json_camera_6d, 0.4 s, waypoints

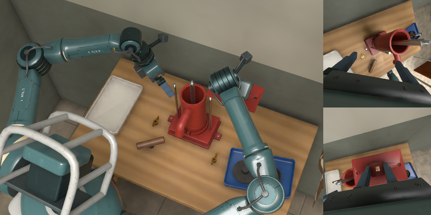R 219 -57 1410, 29 5 96, 89 34 -29, 36. L 4 -80 1529, 44 54 71, 38 61 -70, 110. Base. Camera 1532, -9 -50 -86
{"right": {"position": [0.219, -0.057, 1.410], "rotation": [0.341, -0.939, -0.054, 0.894, 0.341, -0.289], "gripper": 0.036}, "left": {"position": [0.004, -0.080, 1.529], "rotation": [0.812, -0.581, -0.058, 0.384, 0.606, -0.697], "gripper": 0.110}, "base": [0.000, 0.000, 0.000]}

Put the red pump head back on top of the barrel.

{"right": {"position": [0.131, -0.090, 1.395], "rotation": [0.330, -0.942, -0.063, 0.899, 0.334, -0.285], "gripper": 0.000}, "left": {"position": [-0.046, -0.085, 1.557], "rotation": [0.337, -0.831, 0.443, 0.873, 0.100, -0.477], "gripper": 0.110}, "base": [0.000, 0.000, 0.000]}
